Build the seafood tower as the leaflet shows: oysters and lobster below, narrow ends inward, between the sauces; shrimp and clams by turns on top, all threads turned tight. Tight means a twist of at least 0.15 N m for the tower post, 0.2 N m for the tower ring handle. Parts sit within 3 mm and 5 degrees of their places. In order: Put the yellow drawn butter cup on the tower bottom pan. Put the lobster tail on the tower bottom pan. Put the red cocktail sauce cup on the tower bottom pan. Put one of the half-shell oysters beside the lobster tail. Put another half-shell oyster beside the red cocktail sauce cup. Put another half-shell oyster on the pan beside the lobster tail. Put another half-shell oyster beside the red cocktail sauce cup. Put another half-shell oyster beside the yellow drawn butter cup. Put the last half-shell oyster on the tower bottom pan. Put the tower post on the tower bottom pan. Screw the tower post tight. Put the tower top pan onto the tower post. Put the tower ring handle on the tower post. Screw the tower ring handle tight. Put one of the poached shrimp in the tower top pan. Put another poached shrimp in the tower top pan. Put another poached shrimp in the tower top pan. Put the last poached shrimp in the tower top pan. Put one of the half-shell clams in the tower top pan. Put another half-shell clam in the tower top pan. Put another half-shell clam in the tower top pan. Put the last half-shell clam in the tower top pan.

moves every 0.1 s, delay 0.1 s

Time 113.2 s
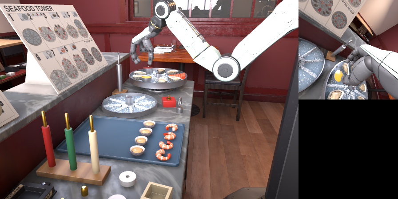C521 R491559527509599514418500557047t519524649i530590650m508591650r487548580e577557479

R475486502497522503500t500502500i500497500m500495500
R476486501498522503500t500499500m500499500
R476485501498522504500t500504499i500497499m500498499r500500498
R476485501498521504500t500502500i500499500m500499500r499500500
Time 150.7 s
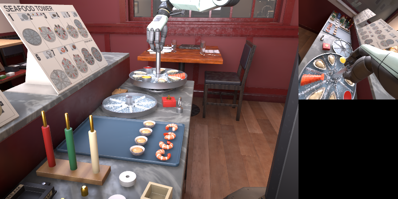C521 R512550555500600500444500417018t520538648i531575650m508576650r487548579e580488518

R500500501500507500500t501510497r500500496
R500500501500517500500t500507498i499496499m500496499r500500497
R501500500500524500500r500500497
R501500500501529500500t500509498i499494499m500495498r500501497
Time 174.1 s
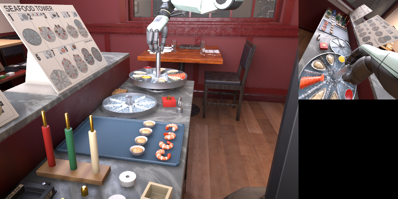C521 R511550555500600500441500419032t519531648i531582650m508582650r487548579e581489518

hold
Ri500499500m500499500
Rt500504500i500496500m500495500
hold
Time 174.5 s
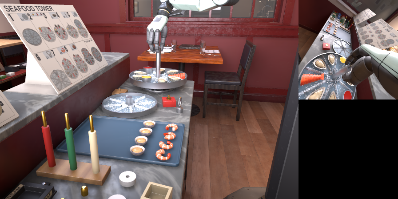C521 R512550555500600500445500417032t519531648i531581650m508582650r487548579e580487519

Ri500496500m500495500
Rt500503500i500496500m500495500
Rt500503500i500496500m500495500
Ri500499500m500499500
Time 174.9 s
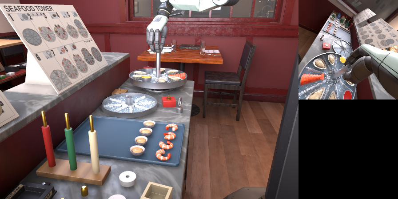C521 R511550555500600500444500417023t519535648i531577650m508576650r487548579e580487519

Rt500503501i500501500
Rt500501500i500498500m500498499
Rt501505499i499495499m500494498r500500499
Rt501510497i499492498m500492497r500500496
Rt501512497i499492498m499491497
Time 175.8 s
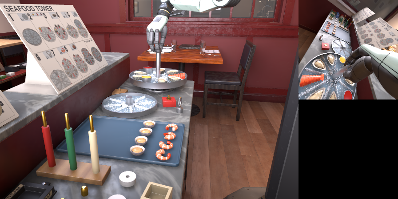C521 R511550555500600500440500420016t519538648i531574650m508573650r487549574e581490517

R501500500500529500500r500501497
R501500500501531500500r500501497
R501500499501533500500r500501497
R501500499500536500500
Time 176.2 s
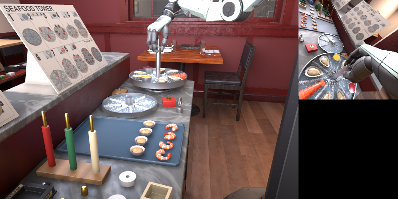C521 R511550555500600500412500452016t519538648i531574650m508573650r487550570e590505509

R501500499500538500500
R500500499501538500500i498493498r500501499
R500500499501537500500
R500500499501536500500
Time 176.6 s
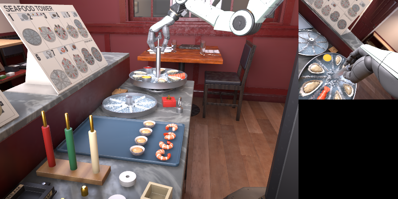C521 R512550555500600500400500506016t519538648i531574650m508573650r487551568e597516497

R499500499501536500500
R499500499501536500500
R499500499500535500500
R499499499500535500500
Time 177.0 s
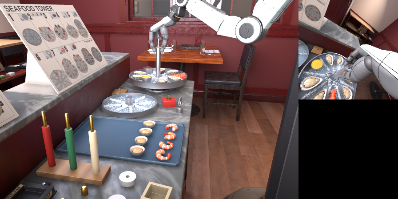C521 R511550555500600500418500557016t519538648i531574650m508573650r487551568e599522487

R499500499501535499500
R498500499501535499500
R498500499501536499500
R498500500500536499500
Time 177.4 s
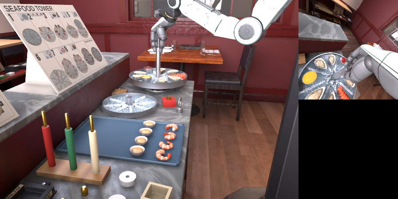C521 R511550555500600500459500591016t519538648i531573650m508572650r487551568e595521482

R498500500500537499500
R498500500500539499500
R497500500500540499500
R498499500500539499500
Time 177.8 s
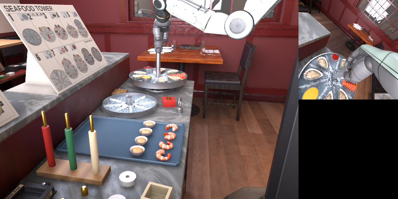C521 R511551555499600500514500599016t519537648i531573650m508572650r487551568e584515483

R498499500500535499500
R498499500500531499500
R498499500500530500500
R498499500500528500500t506514497m500493498
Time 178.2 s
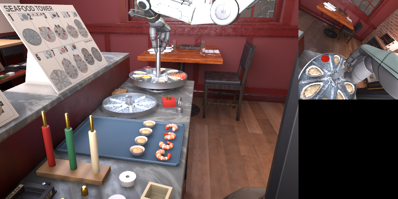C521 R511551555500600500563500578016t516538648i530572650m508573650r487551568e570503488

R499499500499524499500
R499500500499521499500
R499500500500513500500t509513497m499490497
hold
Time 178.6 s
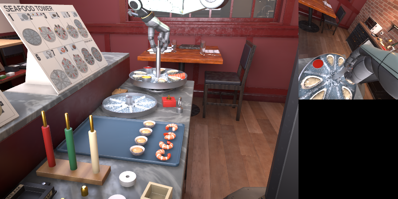C521 R510551555500600501587499549016t515538648i530571650m508575651r487551568e561488494

hold
R500500499t505510498i499497499m500492497
Rt501503499i500499500m500497499
Rt499500500i500501500m500501500
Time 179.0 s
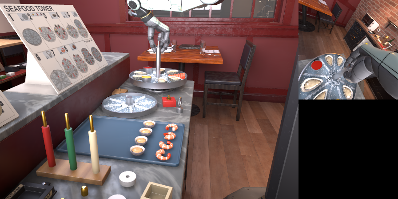C521 R510550555500600501589500546016t517538648i530571650m508575651r487551568e560486495

Rt499499500
Ri500501500m500501500
Rt500499500m500501500
Rt500497500i500503500m500503500
Rt501493500i500508500m500507499r500499503
Rt502494500i499510500m500505499r500498507
Rt502497500i500506500m500502499r500497508
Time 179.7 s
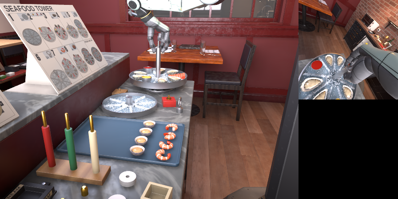C521 R510551555500600501589500546025t516534648i531577650m508580651r487551568e560486495

Rt502499500i500501500r500499507
Rr500499505
R500500500500499500500
R500500500500490500500r500500502
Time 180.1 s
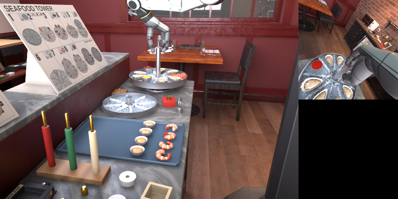C521 R510551555500600501589500546033t519530648i531582650m508582650r487548578e560486495

R500500499500481500500
R501500498500476500500
R501499499500473500500
R501500500500472500500
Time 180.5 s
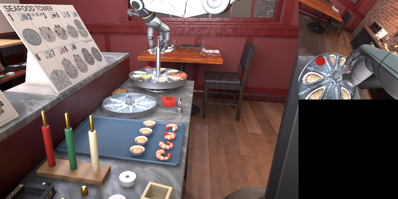C521 R510550555500600500575500566033t519530648i531582650m508582650r487548579e566497490

R501500500500469500500
R501501500500465500500
R501501499501463500500
R501500499501466500500
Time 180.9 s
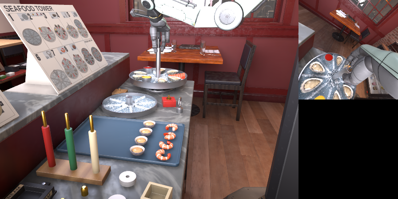C521 R510550555500600500536500593032t519530648i531582650m508582650r487548579e578510484

R501500499500473501500t500501500i500499500m500498500
R500500500500485501500t500504500i500495500m500494500
R500500501500495500500
Rt500504500i500495500m500494499
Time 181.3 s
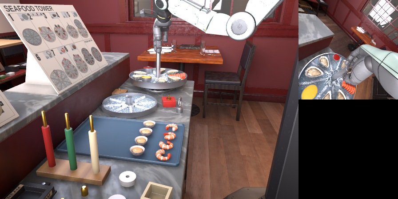C521 R511550554500600501497499600029t519532648i531580650m508580650r487548579e587518482

Rt500503500i500495500m500494499
Rt500503500i500495500m500495500
Rt500503500i500495500m500501500
Rt500499500i500495500
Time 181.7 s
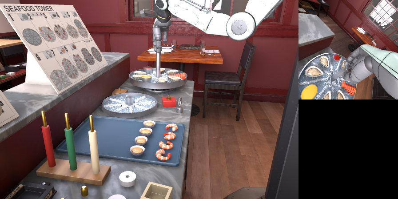C521 R511550555500600500496500600019t519535648i531574650m508574650r487548579e587518482

Rt501508498i499496499m500495498r500500499
Rt502517495i498493497m500490497r500500496
Rt501512497i499496498m500493498
R500500499500503500500t501513496i499494497m500493497r500500496
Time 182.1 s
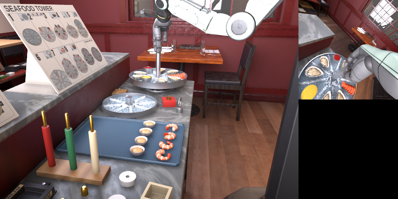C521 R511550555500600500496500600017t519537648i530571650m508573650r487549578e587518482

R500500499500507500500t501516495i499493497m500492497r500500497
R500500500500511500500t502517495i499492497m499491496r500500497
R500500500500514500500r500501497
R500500500500515500500t504519494i498491497m499489495r500501497
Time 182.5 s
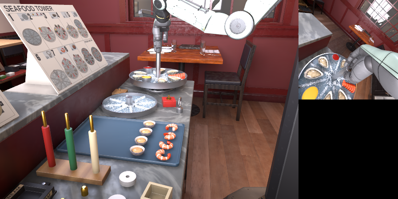C521 R511550555500600500506500600016t518538648i531571649m508574650r487549573e585516482

R500499500500514500500t505521493i498491497m500488495r500501497
R500499500500514500500t507524492i498490496m500487494r500501497
R501499500500514500500m499486494
R501499500500512500500r500501498
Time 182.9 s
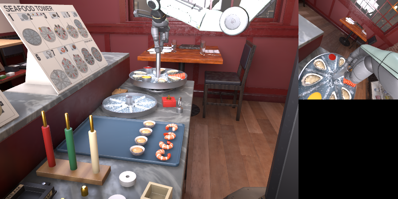C521 R511551555500600500527500596015t515538647i531570649m508574650r487550569e580513483

R501499500500510500500t510524492i497491497r500502499
hold
hold
Rt512524492
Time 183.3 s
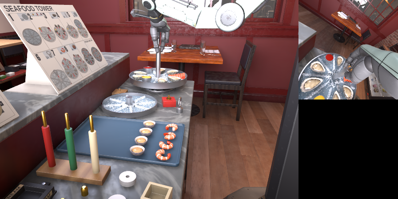C521 R510551555500600500540500592014t514539647i531570649m507574650r487552568e577510485

hold
R501499499500502500500
R501499499500505500500
R501499500500508500500t513524492i498490496m500485494
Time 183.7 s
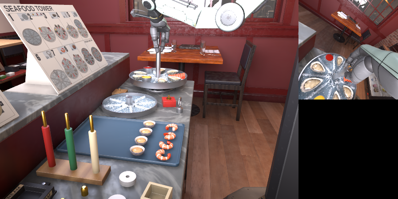C521 R510551555500600500540500591014t515539647i531570649m507574650r487552568e577510485

R501499500500512500500
R501499500500515500500
R500499500500514500500
R501499500500511500500t514524492m499484493
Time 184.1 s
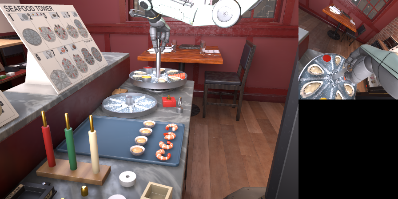C521 R510551555500600501554500584014t515539648i531569649m508575650r487552568e573506486

R501499499500506500500
hold
hold
Rt499519492m499483492
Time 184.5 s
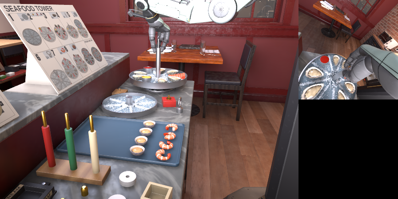C521 R510551555500600501562499578010t527542648i531568648m508574650r487552568e570503488

Rt496512496i499495498m499488495
Rt497502500i500499500m500496499
Rt498498501i500501500m500501500
Rt498497500i500501500m500501500
Ri500501500m500501500
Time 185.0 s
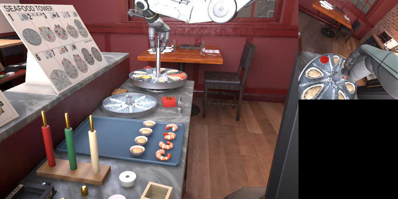C521 R510550555500600501563499578009t531544647i531568649m508575650r487552568e570503488

Rt498498500i500501500m500501500
Rt498496501i500503500m500502500
Rt496491501i500509500m500506499r500498503
R501500499t492487501i500514500m500508499r500497507
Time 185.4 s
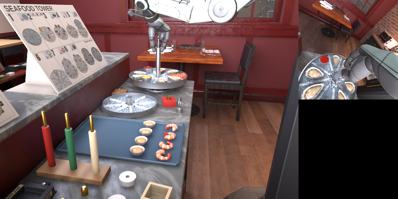C521 R510550555500600501563499578015t529540647i531571649m508578650r487552568e570503488

Rt493491501i499513501m500505500r500497508
Rt495496501i499506501r500499507
Rt497499500i500500501r500499505
Rt498500500
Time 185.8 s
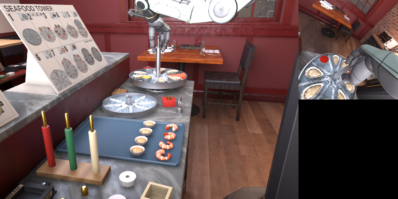C521 R511550555500600501563499578037t522529649i530585650m509584650r487549576e570503487

Rr500500502
hold
hold
R500490500500498500500
R500479500500496500500
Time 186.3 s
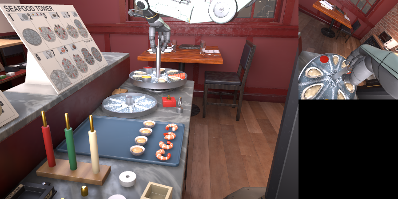C521 R511550555500600501563499578036t520529649i531584650m508584650r487549580e570503488

R500465500500493500500
R500457500499491500500
R500462500499492500500
R500473500500494500500t500498500i500502500m500501500
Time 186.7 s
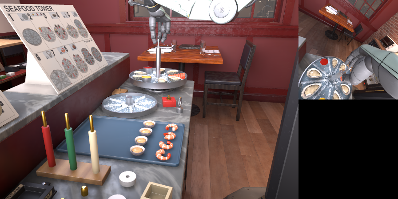C521 R510536555500600500554500584036t520529649i531584650m508584650r487549580e570503488

R499482499500496499500t500497500i500503500m500503500
R495486497500496499500
R486490491500495500500
R476494483500493500500
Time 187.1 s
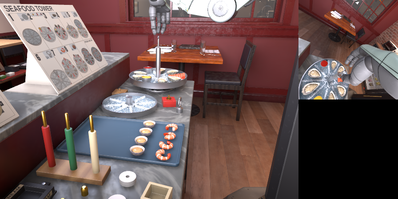C521 R510527554500600500548500588041t520526649i531586650m509586650r487549580e569502488

R466502473500490500500
R460512465500488500500
R461520460500487500500
R464524457500486501500
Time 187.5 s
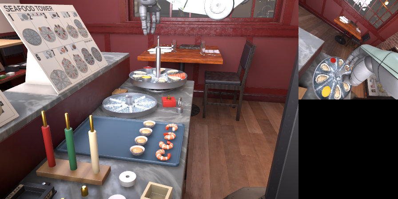C521 R496528543501600500535500594042t520526649i531586650m509587650r487549580e564499482

R470528455500486501500
R476531454500486501500
R482535453499486501500
R487537452499486501500
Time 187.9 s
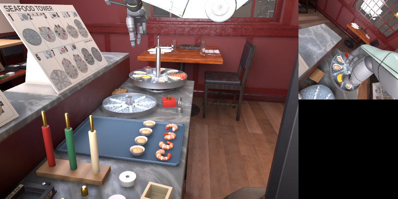C521 R482540524501600500514500599042t520526649i531586650m509587650r487549580e563502472

R491539453500486501500
R495540454500486501500
R499543457499486500500
R501545461499486500500
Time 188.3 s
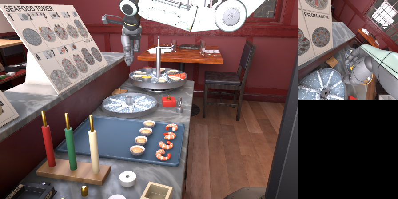C521 R477557503500600500493500600042t520526649i531586650m509587650r487549580e569509462

R502546468500487501500
R503544476500489501500
R502533487499492501500
R501521495499495501500
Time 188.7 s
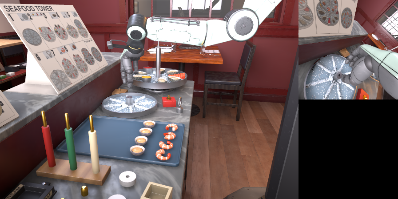C521 R478577489501600500473500596042t520526649i531586650m509587650r487549580e576515456

R501510499
R500503501
R500500501500500500500
hold
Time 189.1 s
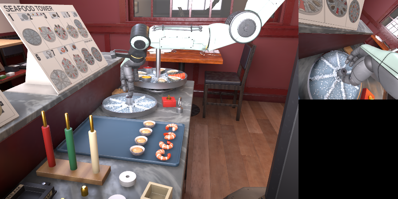C521 R478583487500600500469500595042t520526649i531586650m509587650r487549580e577516456

R500499500
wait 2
R500503500
R500507500
R500512500
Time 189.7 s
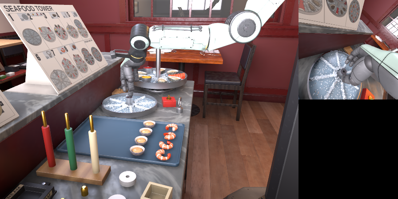C521 R478583487500600500469500595042t520526649i531586650m509587650r487549580e577516456

R500515500
R500515500
R500512500
R500508500
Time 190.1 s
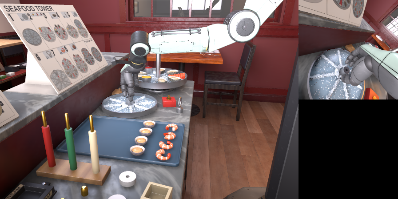C521 R478589487500600500469500595042t520526649i531586650m509587650r487549580e576515456

R501504500
hold
hold
R500500499t500502500i500497500m500498500
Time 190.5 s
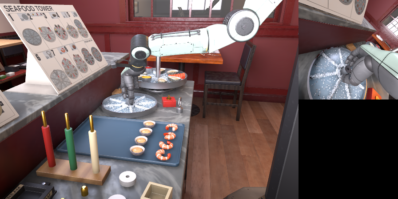C521 R478591488500600500469500595042t520526649i531586650m509587650r487549580e576515456

Rt500506500i500494500m500495500
Rm500495500
R500500500t500505500i500494500m500495500
Rt500504500i500494500m500495500
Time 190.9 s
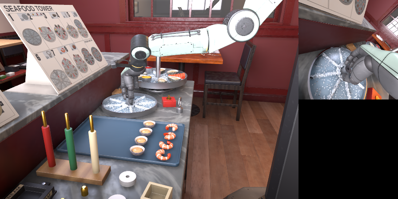C521 R478591487500600500469500595032t520531649i531581650m508582650r487549580e576515456

Rt500504500i500494500m500495500
Rt500504500i500494500m500494500
Rt500504500i500494500m500494500
Rt500499500i500494500m500498500
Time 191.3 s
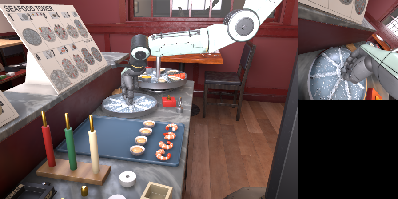C521 R478591487500600500469500595021t520535649i531574650m509576650r487549580e576515456

R500500500t500508498i499495498m499496498r500500499
Rt501519494i498492496m499491495r500500496
Rt502527491i497489495m499488494
Rt502519494i498492497m500492497r500500496
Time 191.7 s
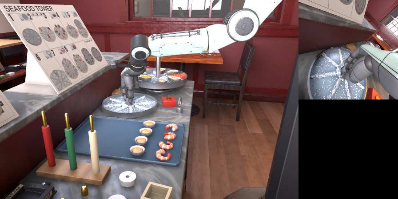C521 R478592487500600500469500595018t520536648i531572650m508574649r487549577e576515456

Rt502517495m500493497r500500497
Rr500500497
Rr500500497
Rt501517495r500501497
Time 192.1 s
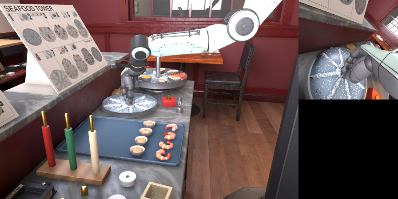C521 R478592487500600500469500595017t520537648i531572650m508575649r487549573e576515456

hold
Rr500501497
hold
hold
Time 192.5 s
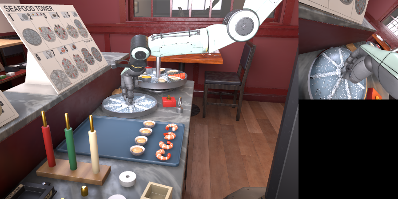C521 R478592487500600500469500595017t520537648i531572650m508575649r487550569e576515456

R501498501r500502498
hold
R500499500
hold
R500494500
R500486500
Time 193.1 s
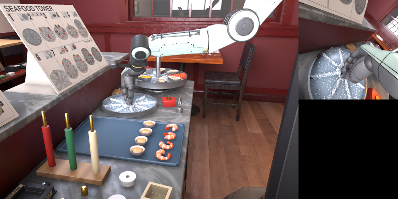C521 R478592488500600500469500595018t520537648i531572650m508575649r487552567e576515456

R500473501500499500500t502518495i498491497m500491497
R501457501t502521493i498490496m500490496
R502445503t502523492i498488496m499489495
R502439505t503524492m499488495
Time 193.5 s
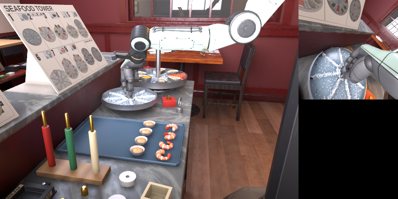C521 R478581488500600500468500595017t519537648i531572650m508575650r487552567e578517456

R504437509500499500500
R506437513
R508439517
R511440522500499499500
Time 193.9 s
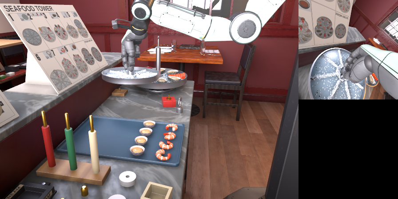C521 R480555491499600500467500594016t520538648i531570649m508576650r487552567e578517457

R513443528
R516448534t500522492i498491497m500486494
R519455539
R522462545
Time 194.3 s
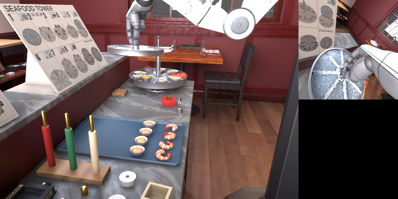C521 R486531503500600499466500594015t521539648i530569649m508576650r487552567e575514463

R524470550500499499500
R526478552
R527486554t499522492
R527494555500499500500
